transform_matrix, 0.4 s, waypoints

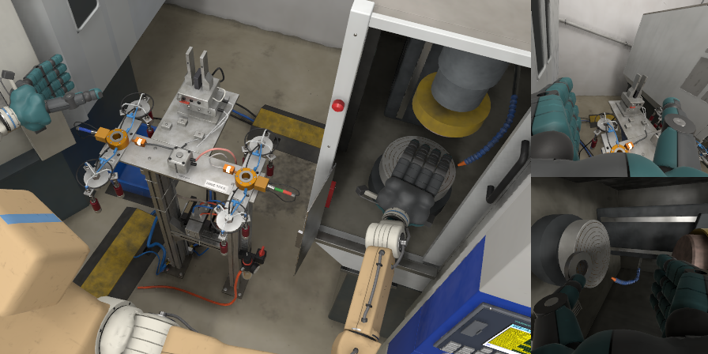R 678 -675 238, 94 -19 -29, 29 -5 96, 128, tips 0 -78 181, 43 76 184, 14 76 184, -14 76 184, -43 76 184. L 620 260 284, 89 -46 -7, -41 -86 31, 156, tips 0 97 180, 43 -93 183, 14 -93 183, -14 -93 183, -43 -93 183. Camera -138 -498 1350, 52 14 -84, 32 -95 4
right matrix: 0.198 0.289 0.937 0.678 0.980 -0.049 -0.192 -0.675 -0.010 0.956 -0.293 0.238; gripper: 0.128; thumb: 0.000 -0.078 0.181; index: 0.043 0.076 0.184; middle: 0.014 0.076 0.184; ring: -0.014 0.076 0.184; little: -0.043 0.076 0.184
left matrix: 0.204 -0.414 0.887 0.620 0.247 -0.855 -0.456 0.260 0.947 0.312 -0.072 0.284; gripper: 0.156; thumb: 0.000 0.097 0.180; index: 0.043 -0.093 0.183; middle: 0.014 -0.093 0.183; ring: -0.014 -0.093 0.183; little: -0.043 -0.093 0.183

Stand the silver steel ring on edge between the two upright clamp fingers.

right matrix: 0.199 0.215 0.956 0.647 0.980 -0.041 -0.194 -0.669 -0.002 0.976 -0.219 0.204; gripper: 0.119; thumb: 0.000 -0.075 0.180; index: 0.043 0.072 0.184; middle: 0.014 0.072 0.184; ring: -0.014 0.072 0.184; little: -0.043 0.072 0.184
left matrix: 0.205 -0.413 0.887 0.620 0.247 -0.856 -0.455 0.260 0.947 0.313 -0.074 0.284
